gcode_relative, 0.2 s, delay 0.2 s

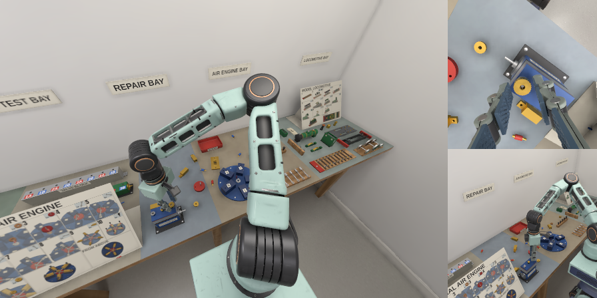R 326 199 140, 1 0 -100, -78 62 0, 33. Base. Camera -5 104 715, 65 -27 -71, -38 -92 0

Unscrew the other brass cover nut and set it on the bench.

G91 G1 X-0.9 Y-0.6 Z0.7 A0.0 B-0.1 C-22.7 S32.8
